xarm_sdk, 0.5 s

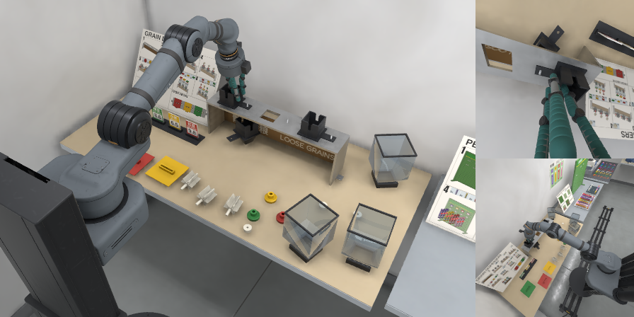R 797 51 209, 27 0 -96, -82 52 -23, 26. Base. Camera -354 -652 1164, 62 38 -69, 52 -85 -1
arm.set_servo_cartesian([796.6, 51.2, 208.7, -166.5, 8.0, -120.7])
arm.set_gripper_position(172)
base.move(0.0, 0.0, 0.0)

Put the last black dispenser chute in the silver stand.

arm.set_servo_cartesian([747.2, 52.2, 253.9, -167.6, 6.1, -113.8])
arm.set_gripper_position(305)
